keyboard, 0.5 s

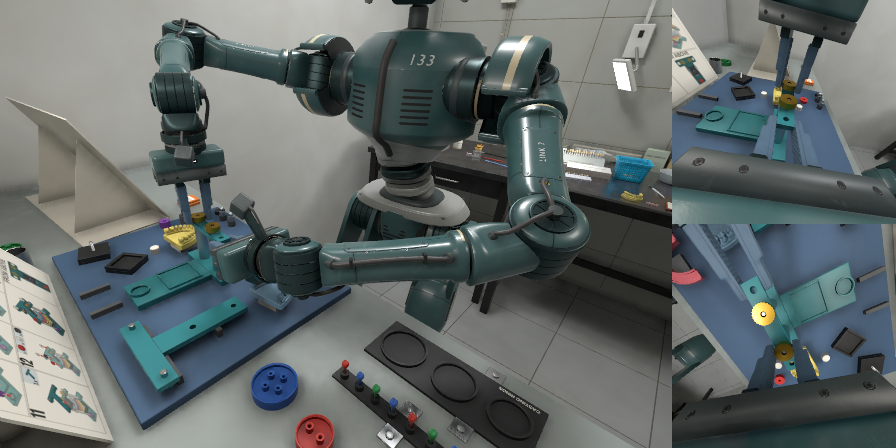R -245 278 564, 0 100 0, -83 0 -56, 24. L -182 303 502, -69 26 68, 70 0 71, 22. Base. Camera 1249, 1 46 89, 100 -3 0

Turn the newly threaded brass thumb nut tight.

R> z15 L> z15
